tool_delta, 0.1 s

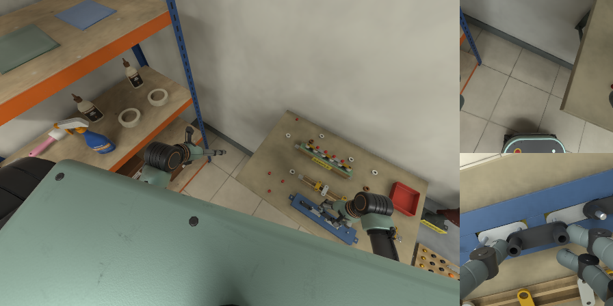R 421 761 98, -2 100 0, -65 -2 76, 45, tips 0 -32 145, 12 34 147, -12 26 146. L -97 592 323, 34 78 52, 93 -20 -30, 126, tips 0 75 145, 12 -74 147, -12 -74 147. Base. Camera 1687, 0 89 46, 100 0 0

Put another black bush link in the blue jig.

R500500513500500500485t500506499i500491499m500501500 B500500500
